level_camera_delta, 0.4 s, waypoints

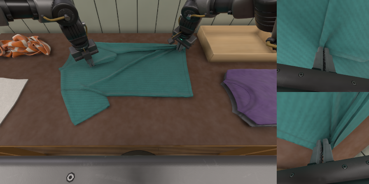R 233 480 601, 8 95 31, -70 -17 70, 4. L -243 478 480, 0 99 11, 86 -6 50, 3. Base. Head 0 57. Camera 505, 0 84 54, 100 0 0

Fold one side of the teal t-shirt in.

R487501500500500500496 L500503497500500500497 B500500500
